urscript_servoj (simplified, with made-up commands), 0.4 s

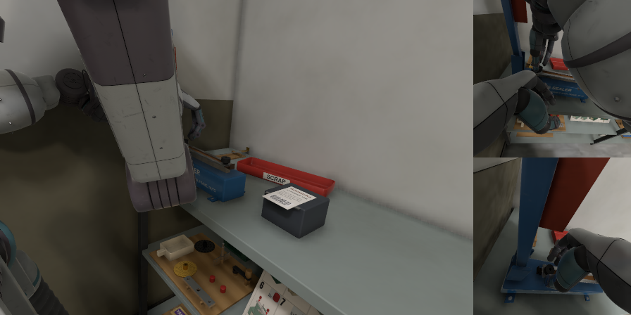R joints 33 -19 -61 96 -29 -115 68, 463 318 132, 0 0 -100, 94 -35 0, 34, tips 21 31 153, 33 85 155, 9 85 155. L joints -32 15 30 140 66 -66 18, 293 272 106, 6 -71 -70, -98 -19 11, 30, tips 21 -33 153, 30 -83 155, 6 -83 155. Torso joints 554. Base. Camera -27 -439 334, 68 68 -29, 72 -68 10
right: servoj([0.5713, -0.3365, -1.0636, 1.6738, -0.5049, -2.0128, 1.1947])
right: rq_move(182)
right: set_thumb([0.021, 0.031, 0.153])
right: set_index([0.033, 0.085, 0.155])
right: set_middle([0.009, 0.085, 0.155])
left: servoj([-0.5591, 0.2539, 0.5259, 2.4433, 1.1532, -1.1452, 0.3185])
left: rq_move(191)
left: set_thumb([0.021, -0.033, 0.153])
left: set_index([0.030, -0.083, 0.155])
left: set_middle([0.006, -0.083, 0.155])
set_torso([0.554])
set_base([0.000, 0.000, 0.0000])

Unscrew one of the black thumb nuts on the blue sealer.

right: servoj([0.6014, -0.3070, -1.0945, 1.6597, -0.4439, -2.0085, 1.2538])
right: set_thumb([0.021, 0.031, 0.154])
left: servoj([-0.5588, 0.2542, 0.5266, 2.4436, 1.1540, -1.1452, 0.3185])
left: rq_move(189)
left: set_thumb([0.022, -0.033, 0.153])
